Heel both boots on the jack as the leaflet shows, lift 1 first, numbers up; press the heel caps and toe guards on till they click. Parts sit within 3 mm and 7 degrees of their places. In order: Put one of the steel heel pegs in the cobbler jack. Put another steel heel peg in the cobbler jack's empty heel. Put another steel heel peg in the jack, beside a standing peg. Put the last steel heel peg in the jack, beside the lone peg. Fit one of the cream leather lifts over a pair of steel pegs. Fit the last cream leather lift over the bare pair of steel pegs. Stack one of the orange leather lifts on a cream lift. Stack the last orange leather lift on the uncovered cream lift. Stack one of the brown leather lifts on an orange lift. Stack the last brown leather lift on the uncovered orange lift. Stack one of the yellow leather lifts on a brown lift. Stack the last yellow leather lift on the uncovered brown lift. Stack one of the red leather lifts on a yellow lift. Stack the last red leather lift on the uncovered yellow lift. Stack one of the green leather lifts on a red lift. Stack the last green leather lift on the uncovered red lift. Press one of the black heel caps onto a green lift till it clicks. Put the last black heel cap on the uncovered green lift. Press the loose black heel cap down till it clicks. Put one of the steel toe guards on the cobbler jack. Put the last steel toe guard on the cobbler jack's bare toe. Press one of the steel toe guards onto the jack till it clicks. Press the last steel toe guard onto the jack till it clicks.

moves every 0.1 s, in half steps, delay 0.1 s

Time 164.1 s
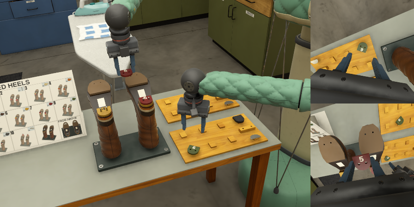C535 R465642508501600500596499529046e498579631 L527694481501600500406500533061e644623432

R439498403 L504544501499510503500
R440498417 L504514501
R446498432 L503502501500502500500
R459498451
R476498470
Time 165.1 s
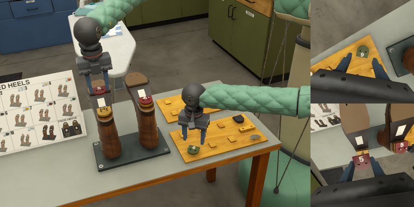C535 R445642482500600500596500529046e501577597 L528706481500600500409500542061e644626434

hold
hold
hold
hold
R505496502
hold
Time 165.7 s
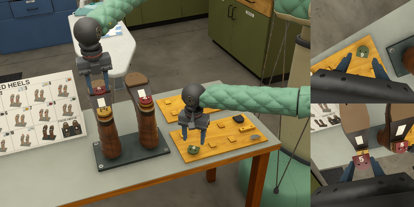C535 R445642482500600500596500529046e501577597 L528706481500600500409500542061e644626435

R504496501
hold
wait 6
R504500499 L502500499
R505506496 L502504499500498500500
R507522489 L500514500
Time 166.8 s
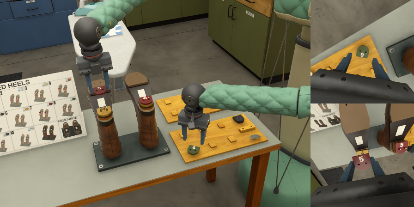C535 R445642482500600500596500529046e501577597 L528706481500600500409500542061e644627435

R510536486 L500526500500498500500
R508546487 L502536499
R505546492 L504540499
R505538496 L503534501
R504528501 L503526501
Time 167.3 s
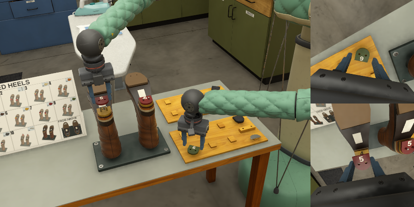C535 R446652479500600500596500529046e503582593 L527714481501600500409500541061e643629437

R503516503 L502512499
R503510501 L502504499
R504506501
R504502499
hold
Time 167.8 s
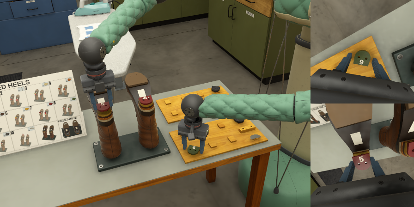C535 R446657479500600500596500529046e504584592 L527718481500600500409500541061e643631439

hold
R504496501
L503496501501500502473
hold
hold
hold
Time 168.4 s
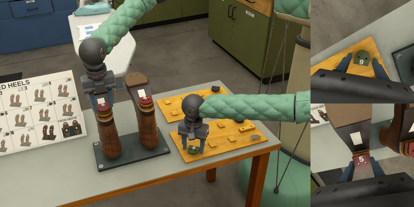C535 R446658479500600500596500529046e504584592 L527718481500600500409500541061e643631438

hold
hold
hold
hold
hold
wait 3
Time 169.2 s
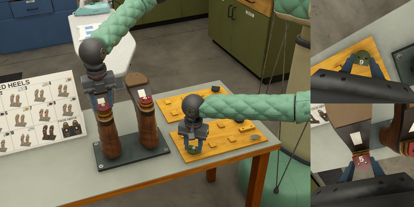C535 R446658479500600500596500529046e504584592 L527718481500600500409500541044e643631438

R503506501
R503512501
R504510501
R504504501500500500514
hold
hold
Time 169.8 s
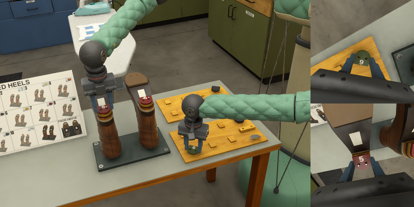C535 R446660479500600500596500529055e504586592 L527718481500600500409500541044e643631438

hold
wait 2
R502494499
R503484501
R505470502
R513446508
